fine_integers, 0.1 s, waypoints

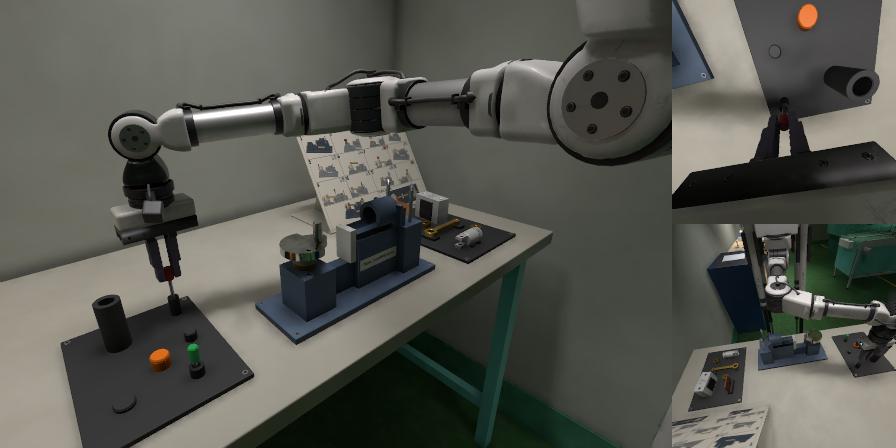R 725 319 84, 0 0 -100, -7 100 0, 14. Base. Camera 123 402 382, 75 -54 -38, -59 -81 -2
72472,31944,8399,-1178,31389,-33,1369,0,0,0

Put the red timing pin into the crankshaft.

71389,30631,14221,-1165,31395,-28,0,-65,31,1
